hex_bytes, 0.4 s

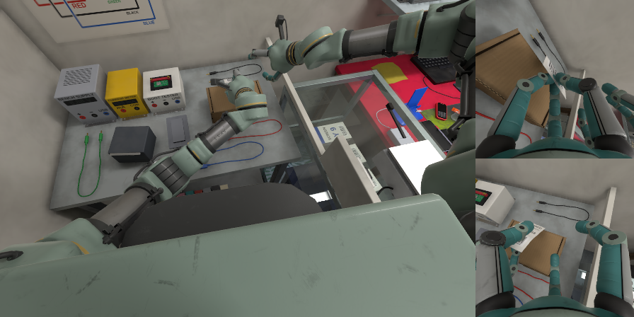R 86 449 612, -47 60 65, 87 46 20, 75, tips 0 -46 147, 39 23 146, -39 23 147. L -9 496 559, -19 42 89, -9 -91 41, 0, tips 0 9 147, 6 -3 147, -7 -4 146. Base. Head -10 62. Camera 650, 0 89 46, 100 0 0

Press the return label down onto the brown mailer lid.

79776890081A79A7DF7928008008008008008008008008007CB66F876800800800FFF800800800800800800800800800800800800800800
